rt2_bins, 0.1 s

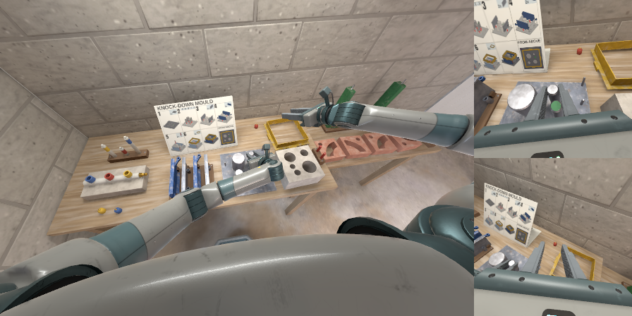R 641 -333 1118, 74 35 -57, 42 -91 0, 43. L 593 -165 895, 76 16 -63, 20 -98 0, 29. Base. Head -9 57. Camera 124 -15 1616, 53 -8 -84, -15 -99 0

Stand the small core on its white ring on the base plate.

0 128 128 128 128 128 128 169 128 128 128 128 128 128 171 128 128 128 128 128
